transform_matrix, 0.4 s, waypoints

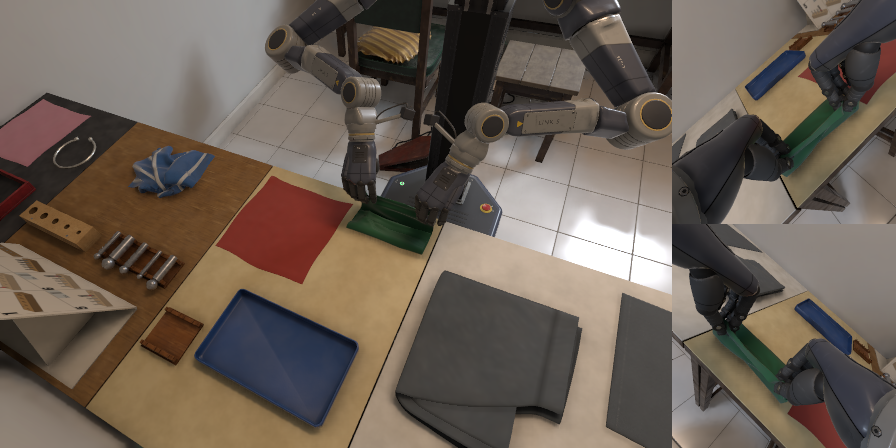R 499 -65 59, 4 13 -99, 96 26 7, 0, tips 15 39 125, 21 51 126, 3 48 126, -12 47 121, -28 49 110. L 501 63 58, 4 -12 -99, -96 28 -7, 0, tips 15 -41 125, 22 -51 126, 4 -48 125, -12 -47 121, -28 -49 109. Base. Camera 1055 191 800, -49 -33 -81, -44 89 -9
right matrix: -0.271 0.962 0.040 0.499 0.956 0.264 0.125 -0.065 0.110 0.072 -0.991 0.059; gripper: 0.000; thumb: 0.015 0.039 0.125; index: 0.021 0.051 0.126; middle: 0.003 0.048 0.126; ring: -0.012 0.047 0.121; little: -0.028 0.049 0.110
left matrix: -0.283 -0.958 0.038 0.501 -0.953 0.276 -0.121 0.063 0.106 -0.071 -0.992 0.058; gripper: 0.000; thumb: 0.015 -0.041 0.125; index: 0.022 -0.051 0.126; middle: 0.004 -0.048 0.125; ring: -0.012 -0.047 0.121; little: -0.028 -0.049 0.109
base: 0.000 0.000 0.000

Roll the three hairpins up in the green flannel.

right matrix: -0.271 0.955 -0.119 0.541 0.956 0.281 0.079 -0.068 0.109 -0.092 -0.990 0.059; thumb: 0.017 0.060 0.117; index: 0.020 0.039 0.121; middle: 0.004 0.041 0.122; ring: -0.012 0.048 0.121; little: -0.028 0.050 0.110
left matrix: -0.278 -0.954 -0.116 0.542 -0.955 0.287 -0.070 0.066 0.101 0.092 -0.991 0.059; thumb: 0.017 -0.059 0.118; index: 0.020 -0.038 0.121; middle: 0.004 -0.045 0.123
